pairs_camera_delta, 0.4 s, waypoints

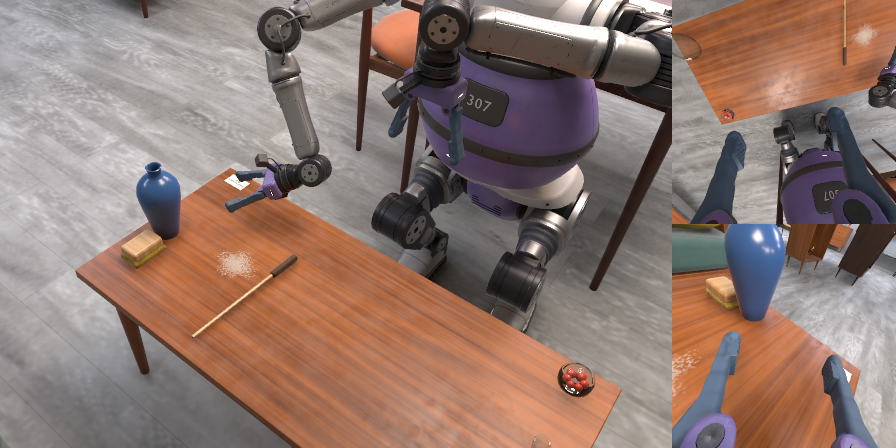R -242 -80 1526, -92 21 33, 10 -68 72, 100. L 144 -132 1007, -3 73 69, -78 -44 43, 100. Camera 1080, 3 -73 -69

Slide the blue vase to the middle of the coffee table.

R: position x=-120 y=+45 z=-47 rotation rx=-0.5 ry=-0.5 rz=-0.4
